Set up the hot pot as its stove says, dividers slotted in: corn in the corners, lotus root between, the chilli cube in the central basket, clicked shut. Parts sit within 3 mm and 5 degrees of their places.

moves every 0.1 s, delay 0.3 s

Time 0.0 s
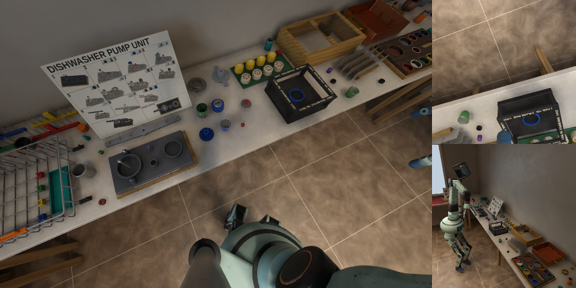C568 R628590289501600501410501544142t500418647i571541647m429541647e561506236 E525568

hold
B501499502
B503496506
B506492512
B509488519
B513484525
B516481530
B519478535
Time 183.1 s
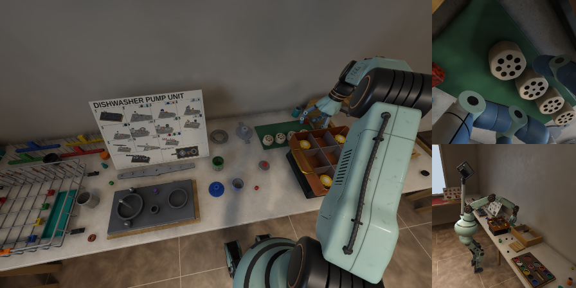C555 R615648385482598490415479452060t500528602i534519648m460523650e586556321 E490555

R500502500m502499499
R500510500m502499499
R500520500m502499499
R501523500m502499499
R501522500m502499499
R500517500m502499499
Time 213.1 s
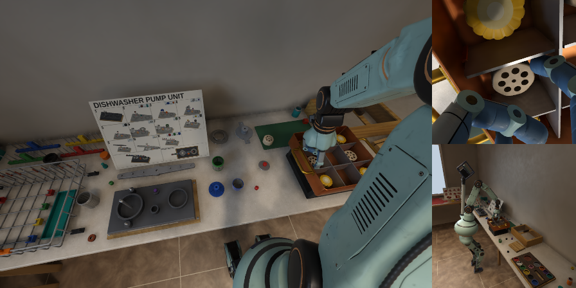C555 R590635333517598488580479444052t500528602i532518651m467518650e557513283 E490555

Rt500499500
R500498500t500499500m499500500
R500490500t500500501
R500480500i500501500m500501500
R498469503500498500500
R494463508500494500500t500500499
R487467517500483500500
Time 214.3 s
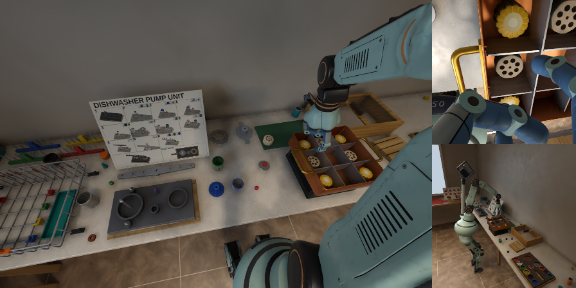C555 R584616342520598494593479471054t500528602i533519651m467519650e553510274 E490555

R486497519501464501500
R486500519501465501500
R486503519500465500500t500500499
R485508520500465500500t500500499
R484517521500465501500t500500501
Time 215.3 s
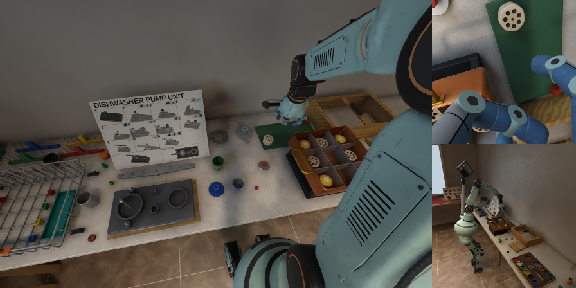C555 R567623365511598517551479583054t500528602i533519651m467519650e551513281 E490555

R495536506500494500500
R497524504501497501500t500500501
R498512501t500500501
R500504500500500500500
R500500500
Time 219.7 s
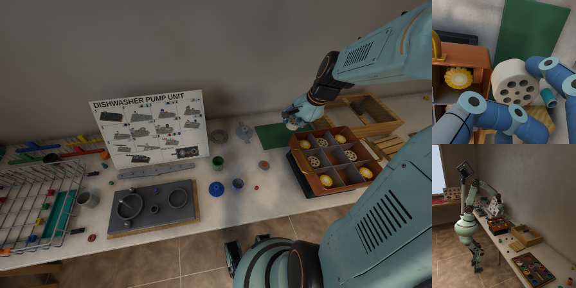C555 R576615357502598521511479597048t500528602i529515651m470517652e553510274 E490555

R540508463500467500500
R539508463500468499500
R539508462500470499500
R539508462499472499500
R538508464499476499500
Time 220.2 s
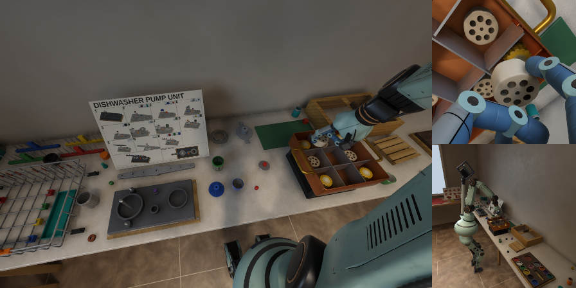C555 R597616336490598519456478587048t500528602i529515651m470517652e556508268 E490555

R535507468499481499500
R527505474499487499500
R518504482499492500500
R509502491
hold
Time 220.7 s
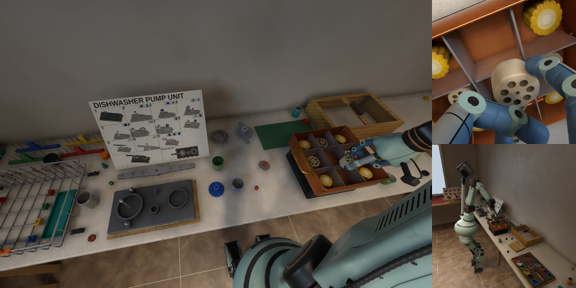C555 R617620316483598513423478560048t500529602i529515651m470517652e565510270 E490555

hold
R500501500500500499500
hold
R500500500
R500501500t500500501
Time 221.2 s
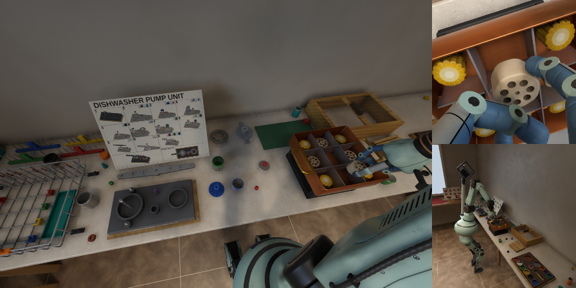C555 R620620313482598512420479557048t500529602i529515651m470517652e568511271 E490555

R500506498i498500500m502500500
R501513497
R501519498
R500521499t500499500
R500520500
R500517500
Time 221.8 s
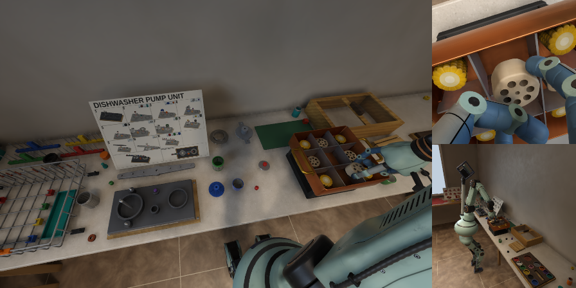C555 R620624312483598512420479557048t500529603i529515652m470517652e570511271 E490555

R500514500
R500510500
hold
R500501500
hold
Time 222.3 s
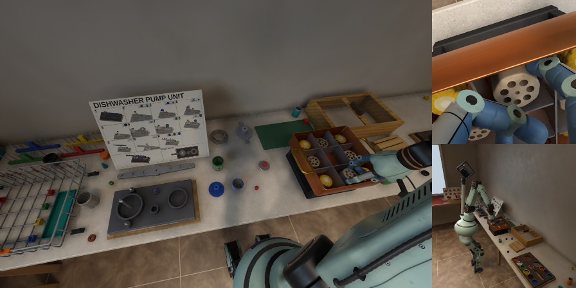C555 R620634312483598512420479556048t500528603i529515652m470517652e575513275 E490555

hold
Rt500501499i502501500m498501500
hold
hold
Ri502502500m498501500
Rm498502500
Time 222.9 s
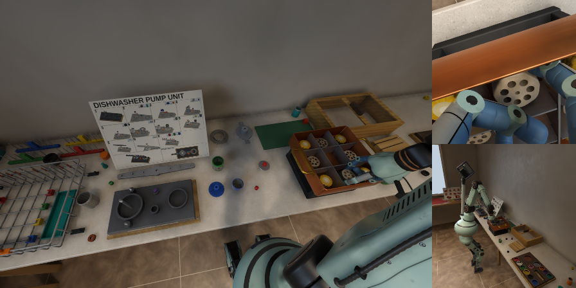C555 R620635312483598512420479557049t500528602i530516652m469517652e575514275 E490555

Rt500499500i502502500
Ri502502500m498502500
Rm498501500
Rt500500501i502502500m498501500
Rt500501499m498501500
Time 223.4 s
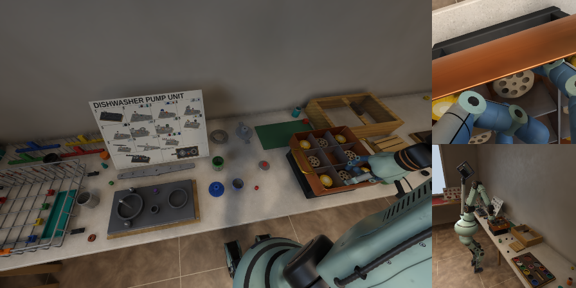C555 R620635312483598512420479557053t500528602i532518652m466519652e575514275 E490555

Rt500501500i502501500m498501500
Rt500500499i502501500m498501500
Ri502501500m498501500
Ri501501500m499501500
hold
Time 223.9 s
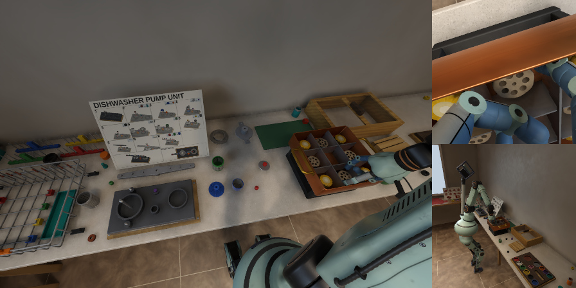C555 R620635312483598512420479557057t500528601i535520652m464520652e575514275 E490555

Rt500500502
Rt500501500
hold
Rt500500499
Rt500499501
Rt500499501
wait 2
Rt500501500
hold
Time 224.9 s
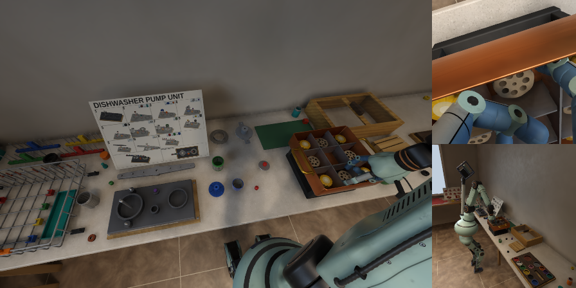C555 R620635312483598512420479557057t500528602i535520652m464521652e575514275 E490555

Rt500500499
R499495500i502502499
R499485500
R497473501t500500501i502502499
R492464504500499500500i503501499
R479467510
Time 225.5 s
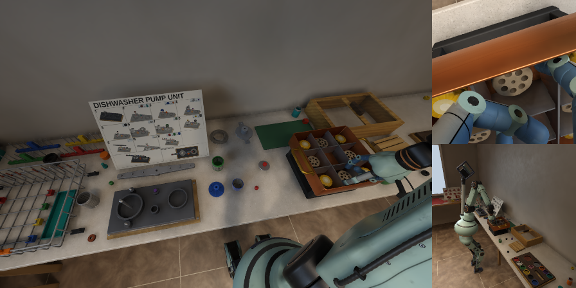C555 R620633312483598512420479556058t500528601i536521651m464521652e575514275 E490555

R464480518500498500500
R454492522500497501500t500500499i500500499
R450499523500497501500
R449502522500497501500i499499499
R448503521500497501500t500500501i498499499
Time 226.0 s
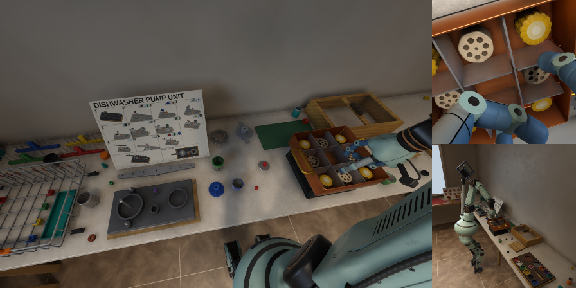C555 R609619318483598512419480555061t500528602i539522650m464521652e562509269 E490555

R448503520500496500500
R447503518500495500500i498499499
R447502517501495501500i498499499
R447502516501495501500t500500499
R447503514500495501500i498499499
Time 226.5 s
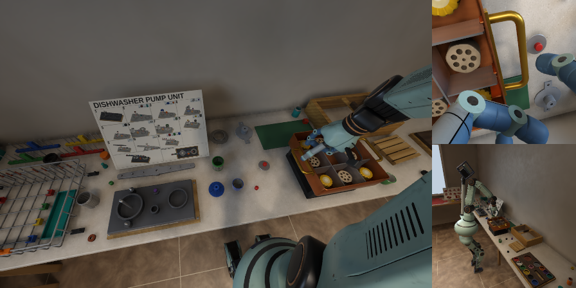C555 R580620330483598510415480549059t500528603i536521649m464521652e553508265 E490555

R446503513500495501500i498499499
R445503512500494501500t500500501
R445503510500494501500t500500501
R445503508501494501500
R445503507501494501500
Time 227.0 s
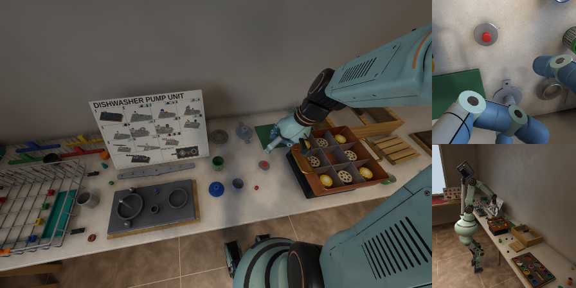C555 R551621338482598508411480541057t500528602i534519647m464521652e550507264 E490555

R444504506500493501500t500500499
R444504504500493501500
R444505502500493501500
R444505501500493501500t500500501
R444506499500493501500t500500501
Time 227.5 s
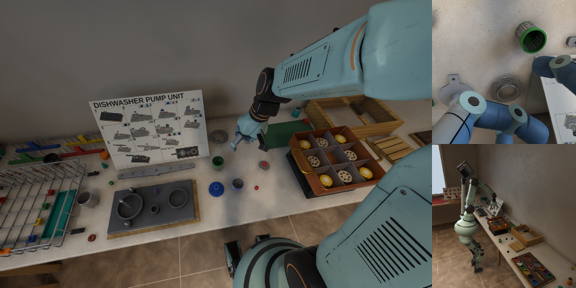C555 R521622342481598506407480530057t500528602i533519647m464521652e547509269 E490555

R444507497500493501500
R444508496500493501500
R445508494500493501500t500500499
R445509492500493501500
R445509490500494501500
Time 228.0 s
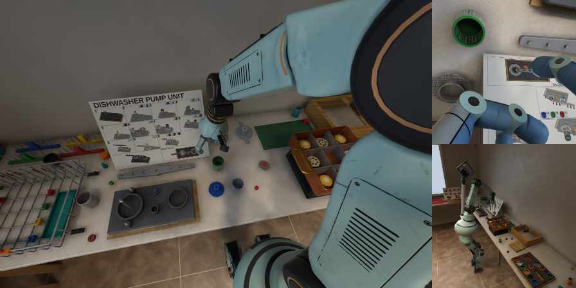C555 R490625341480598503404480518057t500528603i533519647m464521652e539512278 E490555

R446510489500494501500t500500501
R447510488500494501500t500500501
R446510486500494501500
R447509484500494501500
R448509483500494501500t500500499
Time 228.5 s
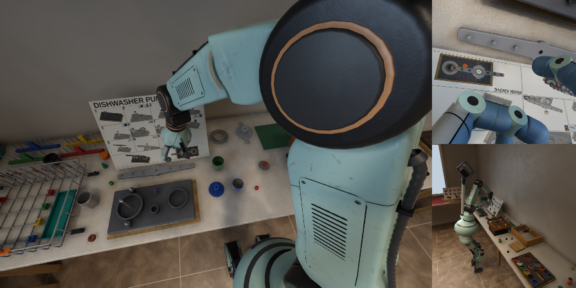C555 R460630336480598501402480506057t500529602i533519647m464521652e525518285 E490555

R449509482500494501500
R448509480500495501500
R448508479500496501500
R451508478500496501500t500500501
R451508477500496501500
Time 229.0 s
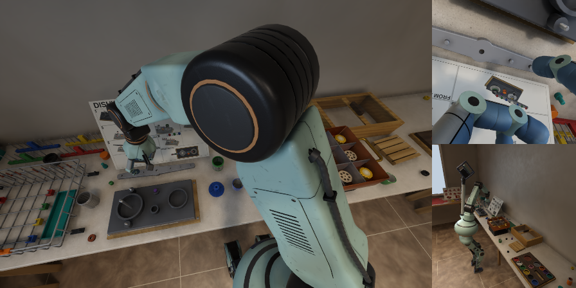C555 R431634327480598498402480495057t500529602i533519647m464521652e508527287 E490555

R451508475500496501500
R451509474500496501500t500500499
R453509474500497501500
R456508474500498500500
R463506477500498500500t500500501
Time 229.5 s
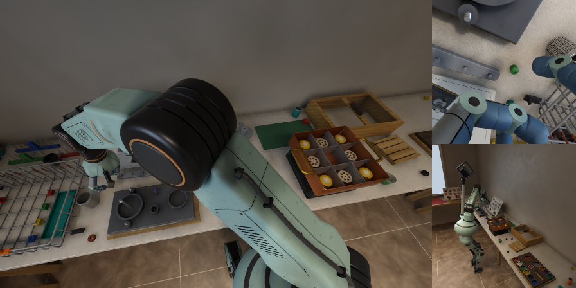C555 R404639314480598497403480487057t500529603i533519647m464521652e490540285 E490555

R473504483t500500501
R484503489500499501500
R493501496
hold
Rt500500499
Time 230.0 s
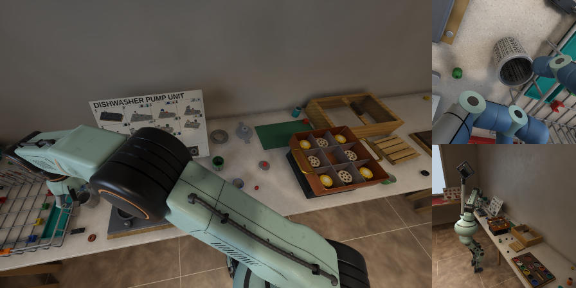C555 R384642303480598496403480484057t500529603i533519647m464521652e476555279 E490555

hold
Rt500499500i506504501
Rt500500501
Ri506503501
Ri506503500
Rt500500499i506503500
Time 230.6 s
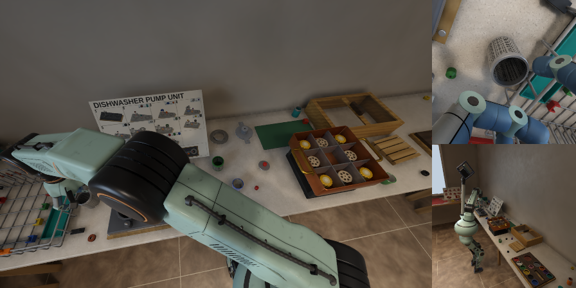C555 R383642302480598496404479484057t500528602i534520647m464521652e475556279 E490555

Ri506504500
Ri506504500
Ri506504500
Rt500500501i506503500
Ri506503500
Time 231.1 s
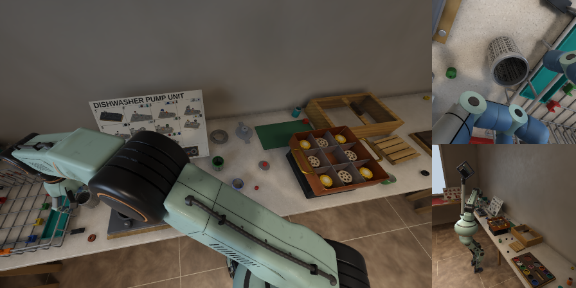C555 R383642302480598496404479484064t500529602i543525648m464521652e475556279 E490555

Ri505503500
Rt500500499i504502500
Ri504502500
R507499501500501500500i503502500
R518498504501504500500t500500501i503502500
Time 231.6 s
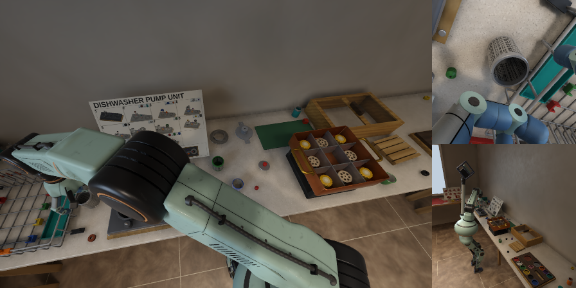C555 R383642302480598496404479484071t500528603i552530648m464521652e475556279 E490555

R531495508501508500500t500500501i503502500
R543493511501511499500
R550492512501514498500i503501500
R553492511501517498500t500500499i502501500
R553492511501519498500i502501500
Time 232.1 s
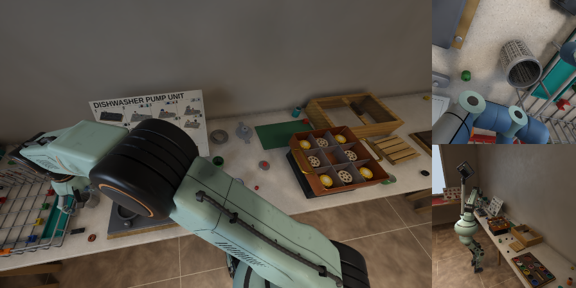C555 R390641304479598498403479489075t500529602i556533648m464521652e480548279 E490555

R553492510501521497500i502501500
R553492510501523496500t500500501i502501500
R553492509501524496500t500500501i502501500
R553492509500526496500i502501500
R553492508500527496500i502501500
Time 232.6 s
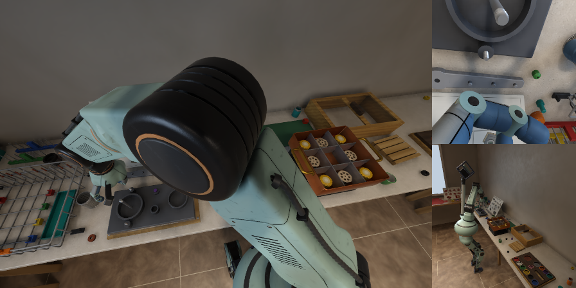C555 R419637310482598506404482521077t500529602i559534648m464521652e498530279 E490555

R553492508500528496500t500500499i502502500
R553492507500530495500i502502500
R553492507499531495500i502502500
R553492506499531496500t500500501i503501500
R553492506498532496500t500500501i503501500
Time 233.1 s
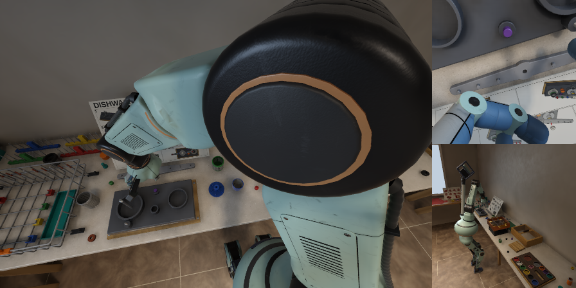C555 R449633315493599512425486564079t500529602i563536648m464521652e515518276 E490555

R553492505498533495500i503501499
R553492505498533496500t500499499i504502499
R553491504497533497500
R553491504496533497500
R553492503496533497500t500500499i502501500
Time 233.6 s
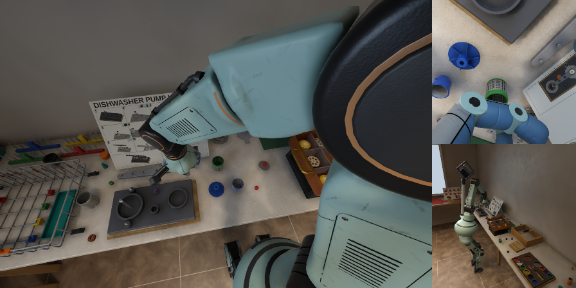C555 R478629317506599510474492596083t500529603i567538648m464521652e530512273 E490555

R554492502496534497500t500499500
R554492502496533498500
R554492502496532498500t500499500i500500499
R554491501496532499500i501501499
R554492500496532499500t500500499i501500500
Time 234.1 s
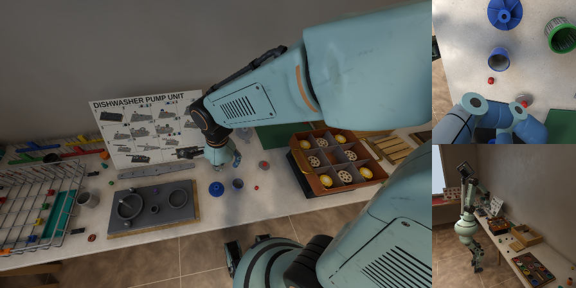C555 R508624318512599497536499593085t500528601i571541647m464521652e543508267 E490555

R554492500497531500500t500500498i499500500
R555492499497530500500i499499500
R555493498497528500500t500500498i499500500
R555494498497527501500t500500498
R555495497497526501500t500499500
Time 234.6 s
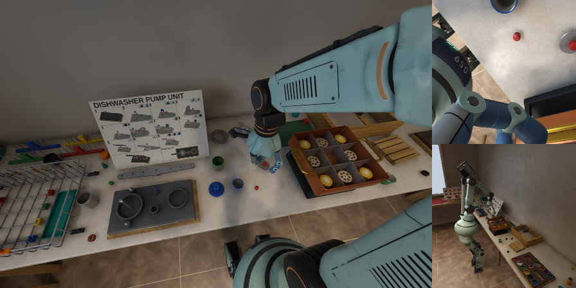C555 R538620318505599484582505557085t500527600i572541647m464521652e548507260 E490555

R556496496498524501500t500499500
R556497496498523501500t500499500
R556498495498521501500
R556499494498519501500t500500499
R555500494499517501500t500500499
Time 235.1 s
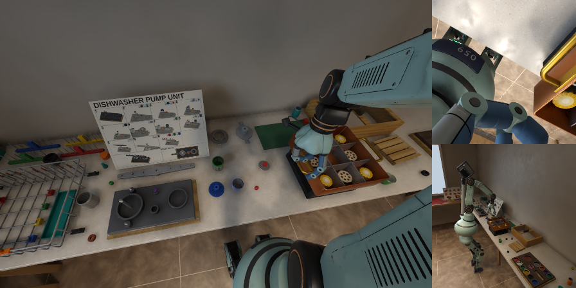C555 R568617315492598480599510509084t500526599i571541647m464521652e550507260 E490555

R553500494499514500500t500500498
R546500494499511500500
R533500496499507500500
R520500498500504500500
R509500499t500501501
